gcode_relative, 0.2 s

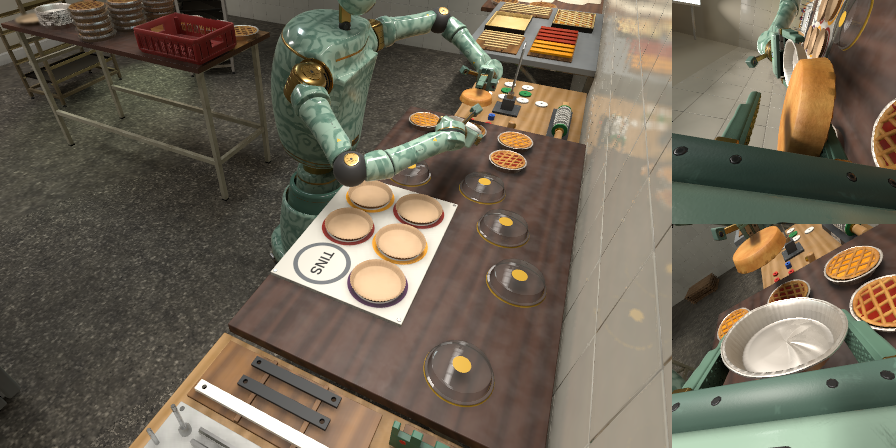R 529 -22 134, 1 94 -35, 97 -10 -24, 106. L 525 184 164, 1 -100 -1, 0 1 -100, 50. Base. Camera 699 -1275 790, -33 68 -66, 90 44 0

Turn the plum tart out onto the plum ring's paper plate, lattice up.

T1 G91 G1 X-2.6 Y31.2 Z-22.4 A-8.1 B-8.8 C4.9 S105.0
T2 G91 G1 X-1.5 Y13.2 Z-3.6 A0.1 B0.0 C0.3 S46.9
